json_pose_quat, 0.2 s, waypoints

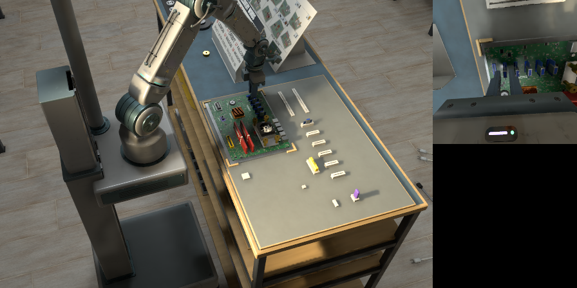R 516 183 68, 0 0 -100, -2 -100 0, 16. Base. Camera -25 -1017 1257, 20 63 -75, 95 -32 -1
{"arm": {"position": [0.516, 0.183, 0.068], "rotation": [0.001, -1.000, 0.009, -0.002], "gripper": 0.016}, "base": [0.000, 0.000, 0.000]}

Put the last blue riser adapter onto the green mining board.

{"arm": {"position": [0.533, 0.161, 0.089]}}
